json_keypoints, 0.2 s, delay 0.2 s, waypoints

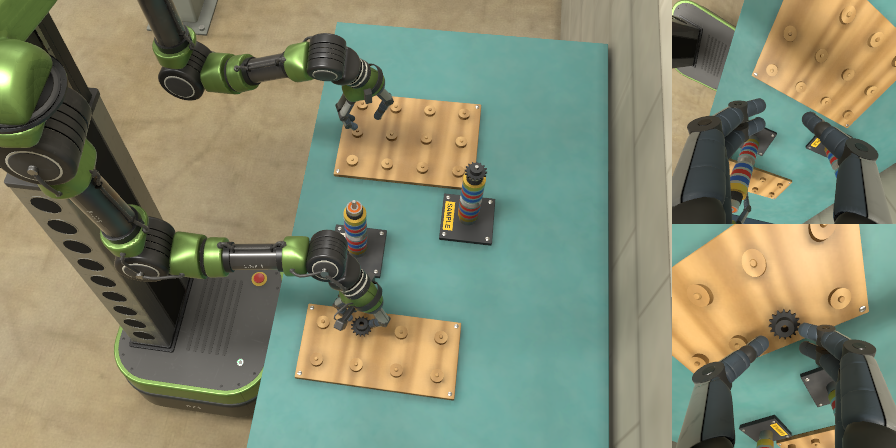R 537 -202 67, -2 1 -100, -94 34 2, 33, tips 0 -26 145, 12 24 146, -12 24 147. L 487 212 198, 0 0 -100, 91 42 0, 40, tips 0 29 146, 12 -28 147, -12 -28 146. Base. Camera 672 -815 1604, -13 47 -87, 99 16 -6
{"right": {"points": [539.6, -202.8, 186.7, 561.9, -210.8, 66.1, 512.3, -192.9, 67.3], "thumb": [0.0, -25.8, 145.2], "index": [11.5, 24.1, 146.5], "middle": [-11.5, 24.2, 146.6]}, "left": {"points": [486.9, 212.0, 317.7, 514.7, 224.7, 197.9, 460.1, 199.8, 197.6], "thumb": [0.0, 29.1, 145.6], "index": [11.5, -28.0, 146.6], "middle": [-11.5, -28.0, 146.3]}, "base": [0.0, 0.0, 0.000]}

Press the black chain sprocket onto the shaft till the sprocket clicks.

{"right": {"points": [540.4, -203.1, 152.7, 555.8, -208.4, 32.2, 518.4, -195.3, 33.3], "thumb": [0.0, -15.3, 142.0], "index": [11.5, 15.6, 144.4], "middle": [-11.5, 15.5, 144.5]}, "left": {"points": [487.7, 212.5, 317.2, 515.1, 224.8, 197.1, 459.8, 200.1, 197.2], "thumb": [0.0, 29.0, 145.7], "index": [11.5, -28.2, 146.6], "middle": [-11.5, -27.9, 146.3]}, "base": [-0.1, -0.2, 0.000]}
